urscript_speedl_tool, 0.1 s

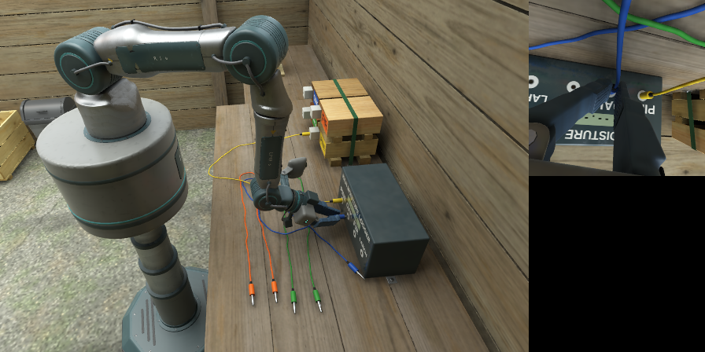R 180 756 703, 81 56 17, -11 -14 98, 9. Camera 810, -3 65 76, 100 4 0

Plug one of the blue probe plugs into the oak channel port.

speedl(in_tool([-0.037, -0.006, 0.036, 0.00, 0.00, 0.00]), a=5)
rq_move(255)
